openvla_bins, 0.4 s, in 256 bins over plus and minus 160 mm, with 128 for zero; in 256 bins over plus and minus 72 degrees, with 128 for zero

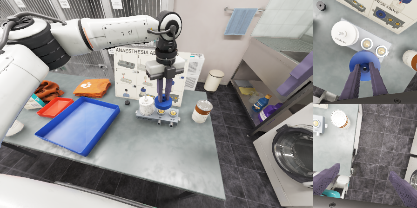R 371 -24 235, 0 70 71, 98 15 -15, 128. L 32 -27 463, 1 70 71, 92 -28 27, 22. Base. Camera 505, 0 -70 -71

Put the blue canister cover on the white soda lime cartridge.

128 128 128 128 128 128 255 70 80 142 128 128 128 29 128 128 128
